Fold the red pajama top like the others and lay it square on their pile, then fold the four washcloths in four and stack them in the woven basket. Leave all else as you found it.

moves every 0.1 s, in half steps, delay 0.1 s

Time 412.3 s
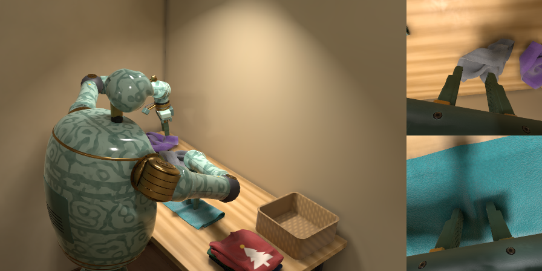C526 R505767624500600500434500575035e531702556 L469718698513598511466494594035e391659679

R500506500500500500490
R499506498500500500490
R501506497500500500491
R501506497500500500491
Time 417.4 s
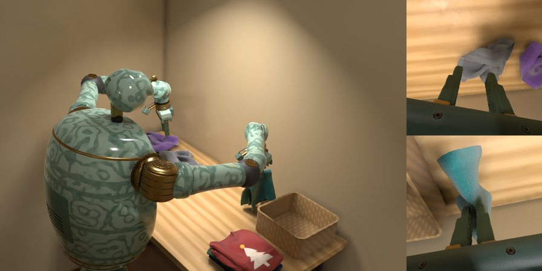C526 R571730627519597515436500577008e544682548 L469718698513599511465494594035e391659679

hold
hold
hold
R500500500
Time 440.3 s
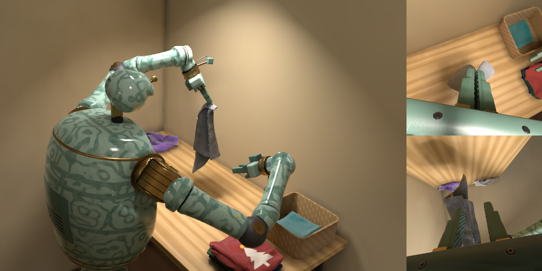C526 R544706598438547563429500429030e547706503 L516660650556583504508500400003e423642672

hold
hold
hold
R498500501 L500498500500496500500
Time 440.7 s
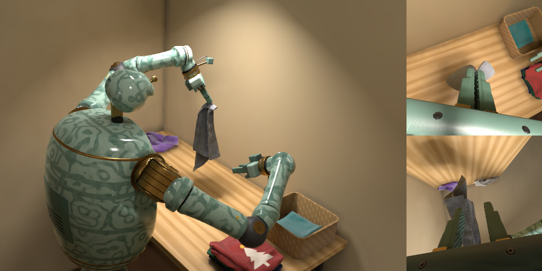C526 R544706598438547563429500429030e547706503 L516660650556583504508500400003e423642672

R497500502500502500500 L500498500497490499500
R496498501500504500500 L499498498497486499500
R496498501500504500500 L498498497498484501500
R496500501500504500500 L498496497497482502500e499478491
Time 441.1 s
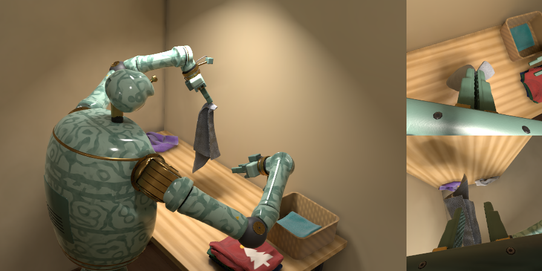C526 R543706599438547564428500431030e546706503 L516660650555583507514498401003e423641671

R496500501501504502500 L499496498494480502500
R494500502503506501500 L499498498494478502500
R495500503502506499500 L499500498495476503500
R495498503500506500500 L499496498495472503500
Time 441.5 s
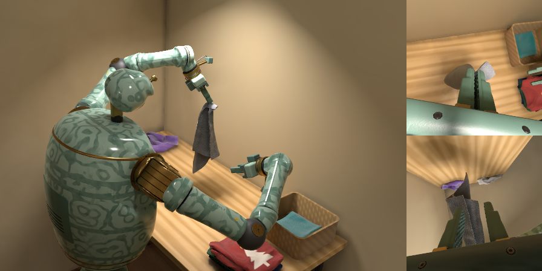C526 R542706599441546566426500433030e545707501 L516659650553584512529495405003e423637669

R493500505501508502500 L499496498494470502500
R492500503501508502500 L499496498494468502500
R492500503500508500500 L498498497492466503500
R492500506503508501500 L498498497492466503500
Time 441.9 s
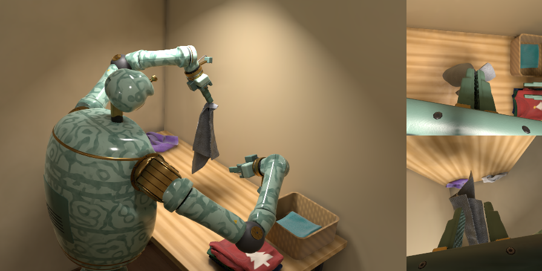C526 R541706600444545570422500437030e544709500 L516659650547586519550491414003e425632666

R492500506503508501500 L497496499492466503500
R492500506501506502500 L497496499492466503500
R491500504501506502500 L498498497493466500500
R491500504501508502500 L498498497492466498500
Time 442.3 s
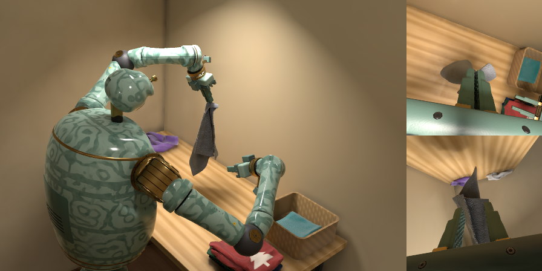C526 R540706601448544573418500442030e543710498 L515659649539588525571488431003e428627661

R493500505500508500500 L498498497491468497500
R492500506502508499500 L497498499491468497500
R490500507503506501500 L497498499491466497500e504480481
R492500506501506502500 L499498498489466495500
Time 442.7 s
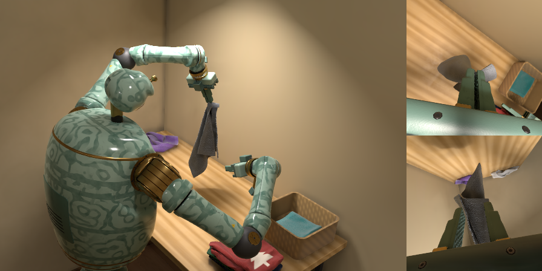C526 R538707603452543577415500447030e542712497 L515659649534590528586482452003e430623658

R492500506501508502500 L499498498489468495500
R489500505503508501500 L497500499491468497500
R489500505503506501500 L497498499491466497500
R492498506501506502500 L497498499489466495500
